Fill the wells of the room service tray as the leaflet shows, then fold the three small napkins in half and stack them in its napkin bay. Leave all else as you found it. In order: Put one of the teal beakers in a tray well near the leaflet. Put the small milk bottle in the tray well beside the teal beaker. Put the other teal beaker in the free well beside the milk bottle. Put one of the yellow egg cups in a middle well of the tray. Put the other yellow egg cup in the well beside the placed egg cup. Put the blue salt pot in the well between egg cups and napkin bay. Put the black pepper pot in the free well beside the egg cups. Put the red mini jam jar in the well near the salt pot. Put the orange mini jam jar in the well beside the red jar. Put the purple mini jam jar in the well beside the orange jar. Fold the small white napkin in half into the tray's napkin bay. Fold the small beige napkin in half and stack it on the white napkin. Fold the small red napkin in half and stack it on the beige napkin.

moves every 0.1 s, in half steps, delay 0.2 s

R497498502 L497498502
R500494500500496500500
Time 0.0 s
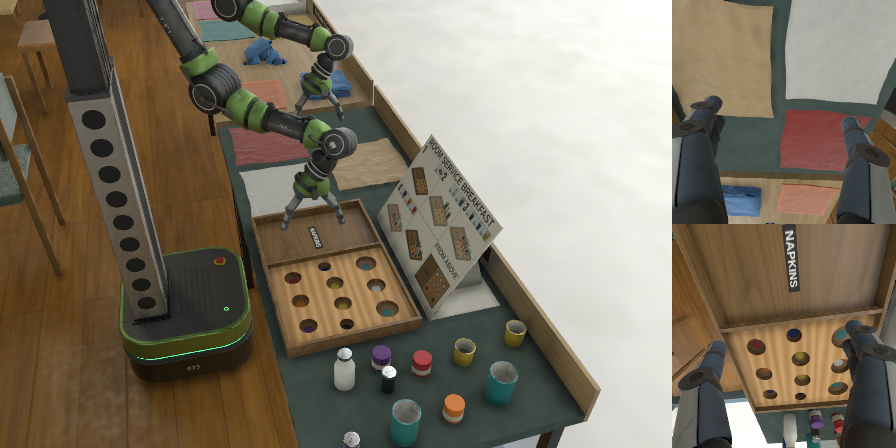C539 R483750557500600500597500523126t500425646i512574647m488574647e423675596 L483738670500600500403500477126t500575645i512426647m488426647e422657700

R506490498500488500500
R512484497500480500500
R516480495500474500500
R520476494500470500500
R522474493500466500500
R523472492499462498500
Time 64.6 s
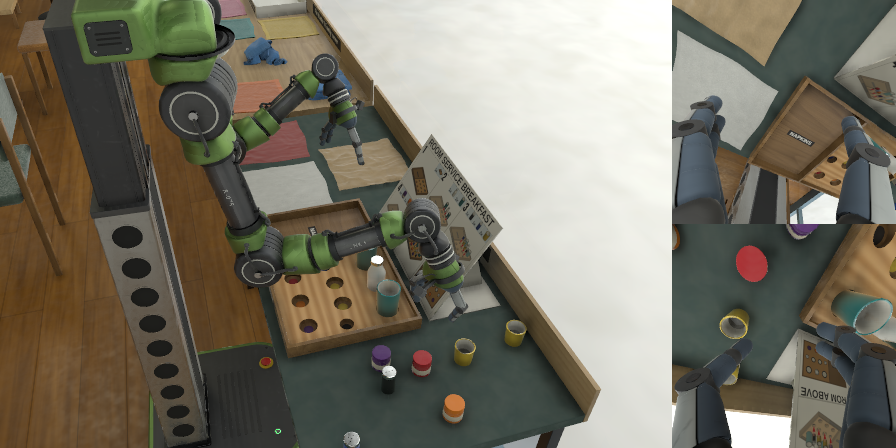C539 R557752482498599516428488568071t500456645i512543646m488543647e464716486 L503737623500600500568500427126t500575645i512426647m488426647e422718598

R592518494506516498500
R591522507504514499500
R590524517504512499500
R590524524503510498500
R590524527502510499500
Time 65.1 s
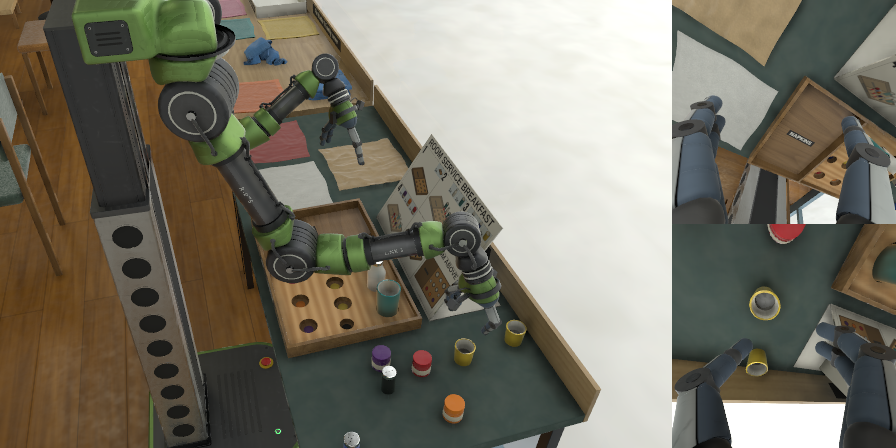C539 R576756480500598521436484575070t500456645i512543646m488543647e481709485 L503737623500600500568500427126t500575645i512426647m488426647e422718598

R588524528502510499500
R586524529502510499500
R576520524503510498500
R564516520
R544510516501506497500
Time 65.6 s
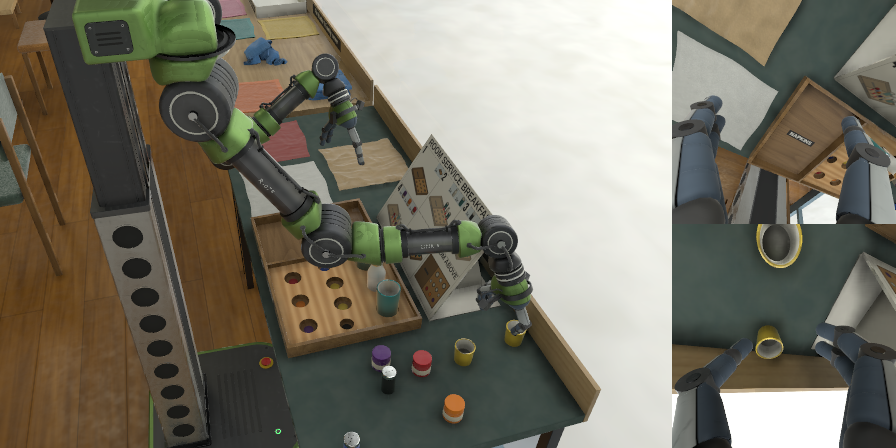C539 R596762486502597522442483580070t500456645i512543646m488543647e499698487 L503737623500600500568500427126t500575645i512426647m488426647e422718598

R529506512501504497500
hold
hold
hold
hold
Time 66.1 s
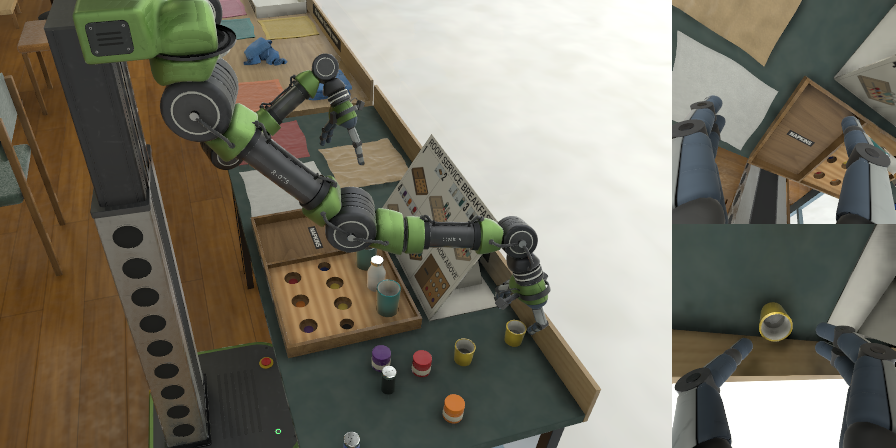C539 R603763488503597523444483581070t500456645i512543646m488543647e505692488 L503737623500600500568500427126t500575645i512426647m488426647e422718598

R499502498
R499506498
R499512498
R499518498
R499526498
R499530498
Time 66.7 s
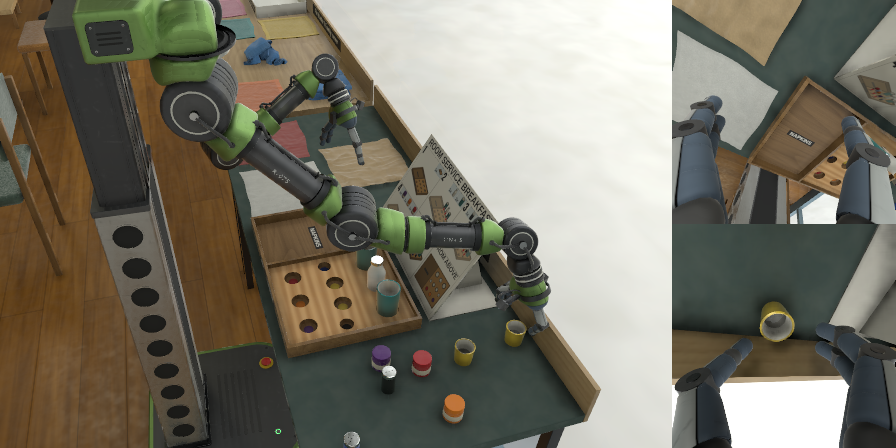C539 R603765488504597523444483581070t500456645i512543646m488543647e506692488 L503737623500600500568500427126t500575645i512426647m488426647e422718598

R499532498
R497534499500502500500
R496530498
R496524498
R497516499
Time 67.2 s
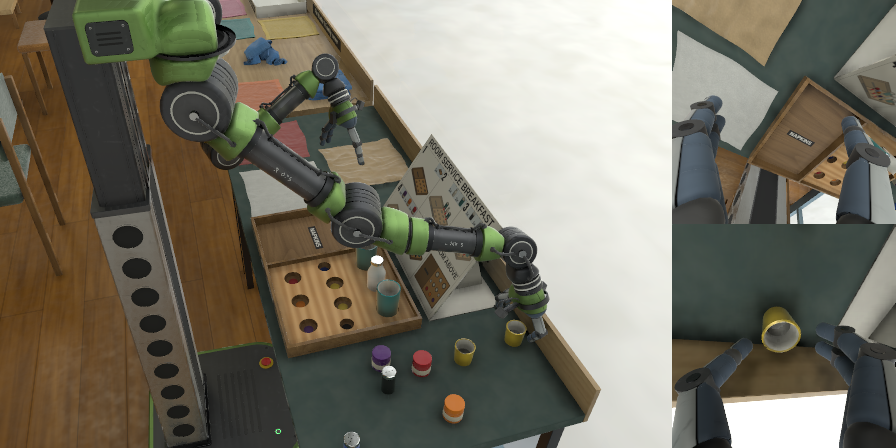C539 R603772488503597523445483581070t500456645i512543646m488543647e509689488 L503737623500600500568500427126t500575645i512426647m488426647e422718598

R497510499
R497504499
hold
hold
Rt500505500i500496500m500496500
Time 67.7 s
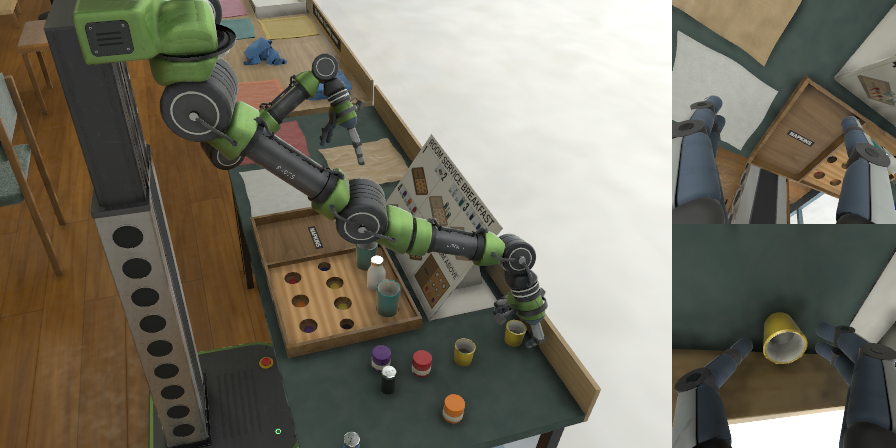C539 R604775487504597523445483582070t500456645i512543646m488543647e510687488 L503737623500600500568500427126t500575645i512426647m488426647e422718598

Ri500495500m500495500
Rt500505500i500495500m500495500
Rt500505500i500495500m500495500
Rt500505500i500495500m500495500
Rt500505500i500495500m500495500
